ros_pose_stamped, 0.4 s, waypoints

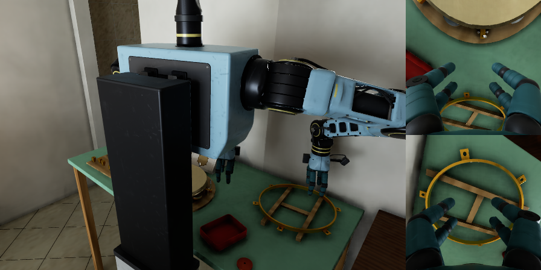R 428 -261 112, 0 -1 -100, -94 -35 0, 56, tips 19 -36 131, 19 36 131, -19 36 131, -19 -36 131. L 311 42 113, -2 2 -100, 93 36 -1, 56, tips 19 36 131, 19 -36 131, -19 -36 131, -19 36 131. Base. Camera -471 -414 651, 75 54 -38, 58 -81 0
right_pose: {position: {x: 0.4276, y: -0.2608, z: 0.1122}, orientation: {x: 0.821, y: -0.571, z: 0.003, w: 0.005}}
right_gripper: {position: 0.0556}
right_thumb: {thumb_x: 0.0186, thumb_y: -0.0361, thumb_z: 0.1307}
right_index: {index_x: 0.0186, index_y: 0.0357, index_z: 0.1310}
right_middle: {middle_x: -0.0186, middle_y: 0.0357, middle_z: 0.1313}
right_ring: {ring_x: -0.0186, ring_y: -0.0360, ring_z: 0.1307}
left_pose: {position: {x: 0.3109, y: 0.0416, z: 0.1134}, orientation: {x: -0.565, y: -0.825, z: -0.003, w: 0.012}}
left_gripper: {position: 0.0556}
left_thumb: {thumb_x: 0.0188, thumb_y: 0.0361, thumb_z: 0.1306}
left_index: {index_x: 0.0186, index_y: -0.0357, index_z: 0.1307}
left_middle: {middle_x: -0.0186, middle_y: -0.0357, middle_z: 0.1310}
left_ring: {ring_x: -0.0186, ring_y: 0.0358, ring_z: 0.1309}
base: {forward: 0.0000, left: 0.0000, turn_left: 0.000}

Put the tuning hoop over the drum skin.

right_pose: {position: {x: 0.4800, y: -0.3528, z: 0.0996}, orientation: {x: 0.856, y: -0.516, z: 0.009, w: 0.003}}
right_gripper: {position: 0.0555}
right_thumb: {thumb_x: 0.0186, thumb_y: -0.0363, thumb_z: 0.1307}
right_index: {index_x: 0.0186, index_y: 0.0356, index_z: 0.1310}
right_middle: {middle_x: -0.0186, middle_y: 0.0356, middle_z: 0.1314}
right_ring: {ring_x: -0.0186, ring_y: -0.0363, ring_z: 0.1307}
left_pose: {position: {x: 0.3217, y: -0.0581, z: 0.1018}, orientation: {x: -0.513, y: -0.858, z: -0.002, w: 0.009}}
left_gripper: {position: 0.0557}
left_thumb: {thumb_x: 0.0184, thumb_y: 0.0367, thumb_z: 0.1306}
left_index: {index_x: 0.0186, index_y: -0.0356, index_z: 0.1307}
left_middle: {middle_x: -0.0186, middle_y: -0.0360, middle_z: 0.1310}
left_ring: {ring_x: -0.0186, ring_y: 0.0361, ring_z: 0.1309}
